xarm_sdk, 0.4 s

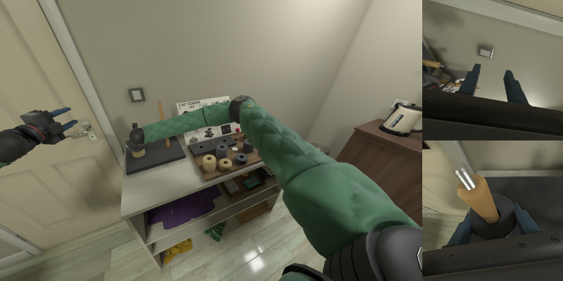R 954 128 948, 70 26 -67, 35 -94 0, 67. L 840 297 1220, 90 -43 0, 0 0 100, 44. Base. Head -22 34. Camera 147 -28 1462, 76 -31 -57, -38 -93 1
right.set_servo_cartesian([953.7, 128.3, 947.6, 179.8, -48.0, 20.6])
right.set_gripper_position(518)
left.set_servo_cartesian([840.2, 297.0, 1219.8, 90.0, 0.0, 64.4])
left.set_gripper_position(336)
base.move(0.0, 0.0, 0.0)
head.move(-22.2, 34.1)

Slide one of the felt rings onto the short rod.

right.set_servo_cartesian([953.1, 127.8, 941.0, 179.8, -48.0, 20.6])
right.set_gripper_position(442)
left.set_servo_cartesian([839.6, 297.0, 1220.5, 90.0, -0.1, 64.4])
head.move(-22.1, 34.1)
